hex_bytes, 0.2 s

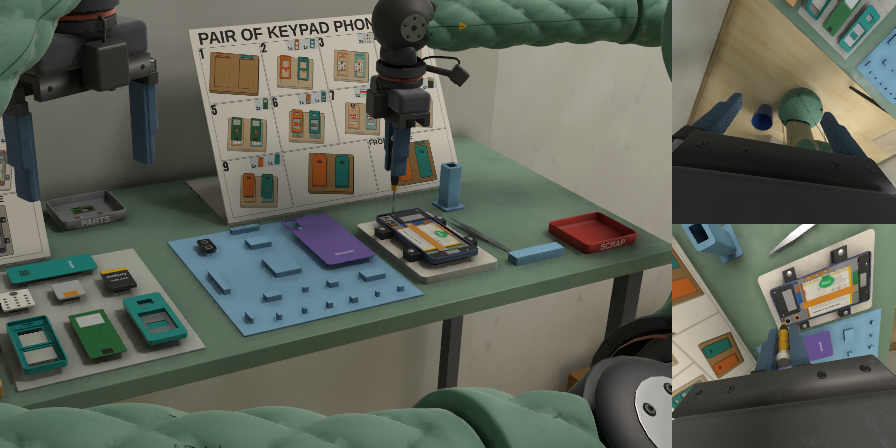R 100 499 1331, 0 100 -1, 35 0 -94, 15. L -204 302 784, 0 100 0, 64 0 77, 110. Camera 604, 1 41 91, 100 -3 0

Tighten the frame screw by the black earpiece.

8017FB8007FC7F7C81FF6801801800800800800000
